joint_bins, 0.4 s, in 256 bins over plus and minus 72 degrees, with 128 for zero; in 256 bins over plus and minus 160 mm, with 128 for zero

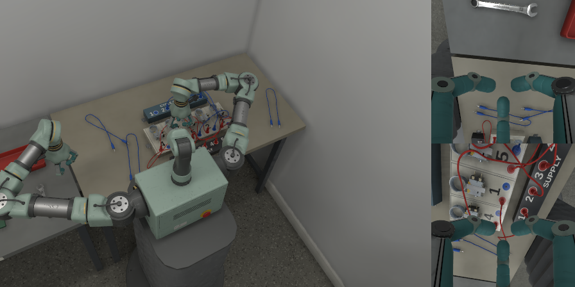R joints 99 46 -85 126 -118 117 57, 389 -189 185, 1 0 -100, -97 26 -1, 24, tips 0 -20 133, 17 10 133, -17 10 133. L joints 97 66 -82 121 -125 126 48, 393 329 187, 0 0 -100, 81 58 0, 24, tips 0 20 133, 17 -10 132, -17 -10 133. Torso joints 370. Base. Camera -519 329 1540, 45 -37 -81, -50 -86 11

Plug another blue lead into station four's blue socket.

126 104 127 132 130 121 109 43 128 128 128 128 128 128 128 128 128 128 128 128 128 128 128 128 43 128 128 128 128 128 128 128 128 128 128 128 128 128
